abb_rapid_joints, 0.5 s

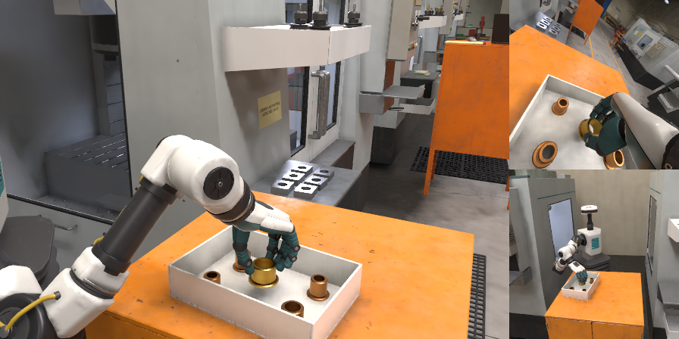R joints 43 51 102 67 -98 -2, 511 -413 62, 5 7 -100, 94 34 7, 31, tips 15 27 124, 21 71 125, 4 74 125, -12 66 122, -27 68 110. Torso joints 380. Camera 288 -1018 452, 31 89 -34, 95 -33 1
MoveAbsJ [43.2,51.0,101.7,67.2,-98.1,-2.3], vmax, fine, tool0;
g_MoveTo 31.1;
Set_thumb [15.3,26.5,123.5];
Set_index [20.6,71.4,125.3];
Set_middle [3.5,73.7,125.2];
Set_ring [-12.3,66.3,121.7];
Set_little [-27.4,68.2,109.6];
Set_torso [380.3];

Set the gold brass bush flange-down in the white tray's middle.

MoveAbsJ [38.3,52.2,102.4,67.4,-93.5,-2.9], vmax, fine, tool0;
g_MoveTo 16.3;
Set_thumb [15.9,43.5,118.6];
Set_index [20.2,60.6,123.0];
Set_middle [4.0,66.0,123.1];
Set_ring [-12.3,66.2,121.7];
Set_little [-27.3,68.1,109.6];
